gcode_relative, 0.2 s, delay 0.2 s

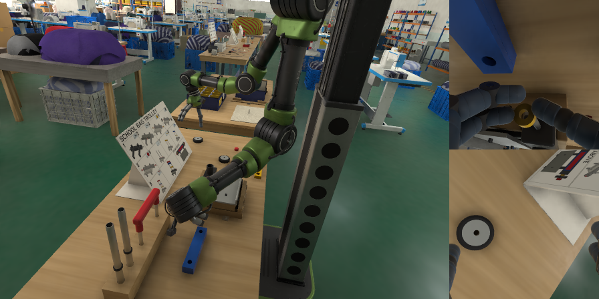R 508 -294 123, 2 54 -84, 58 68 45, 126, tips 0 -75 145, 12 74 147, -12 74 146. L 308 329 50, -25 -54 -80, 95 -32 -9, 10, tips 0 15 129, 12 -7 130, -12 -16 131. Base. Camera 137 957 685, 12 -87 -49, -98 -18 7

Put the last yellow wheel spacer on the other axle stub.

T2 G91 G1 X1.9 Y-9.3 Z-3.4 A-0.6 B-0.1 C-0.5 S8.4
